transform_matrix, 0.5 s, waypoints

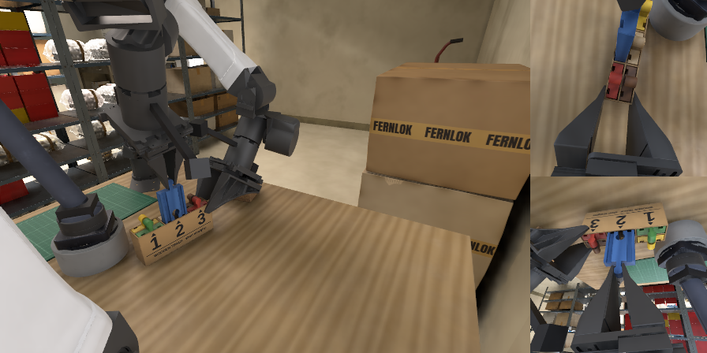R 135 -23 125, -10 43 -90, -86 -49 -13, 10. L 182 18 49, -51 -37 -78, -53 85 -5, 32. Camera 163 -422 309, 27 86 -44, 95 -31 -2
right matrix: 0.496 -0.862 -0.102 0.135 -0.761 -0.489 0.426 -0.023 -0.417 -0.134 -0.899 0.125; gripper: 0.010
left matrix: -0.678 -0.529 -0.511 0.182 -0.385 0.847 -0.366 0.018 0.626 -0.051 -0.778 0.049; gripper: 0.032

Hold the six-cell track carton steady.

right matrix: 0.495 -0.863 -0.101 0.136 -0.762 -0.487 0.426 -0.022 -0.417 -0.133 -0.899 0.122; gripper: 0.006
left matrix: -0.677 -0.529 -0.511 0.182 -0.386 0.847 -0.365 0.018 0.626 -0.050 -0.778 0.049; gripper: 0.029
